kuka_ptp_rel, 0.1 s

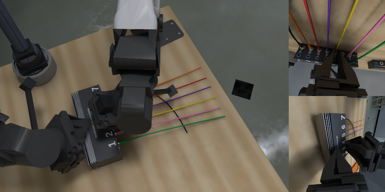R joints 49 7 126 10 63 58, 224 58 58, 1 69 -72, -1 72 69, 0. L joints 31 -7 135 37 60 -63, 255 123 22, -7 -54 -84, 99 -14 1, 16. Camera 496 88 643, -41 17 -90, 47 88 -4

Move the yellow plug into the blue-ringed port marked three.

L: GRIP(9.8)
